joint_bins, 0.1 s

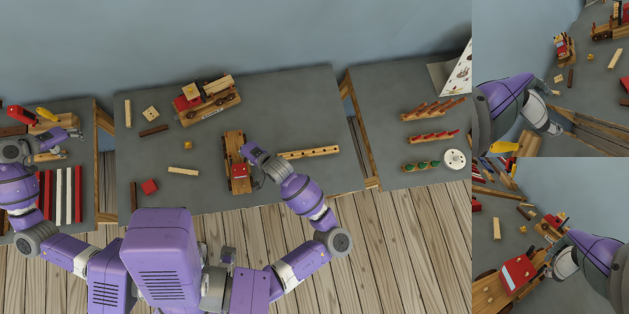R joints 93 56 -58 115 80 -63 8, 509 -127 180, 6 11 -99, 68 72 12, 10, tips 15 34 124, 24 61 126, 6 57 124, -10 42 56. L joints 50 78 9 80 95 -90 -35, 443 520 237, 0 0 -100, -88 48 0, 67, tips 15 -6 125, 24 -88 126, 6 -88 125, -10 -40 66. Torso joints 428. Base. Camera 253 -126 1181, 24 4 -97, 15 -99 0

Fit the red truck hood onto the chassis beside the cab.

139 128 126 127 134 124 130 41 128 128 128 128 128 128 128 128 128 128 128 130 128 128 128 128 128 128 128 180 128 128 128 128 128 128 128 128 128 128 128 128 128 128 128 128
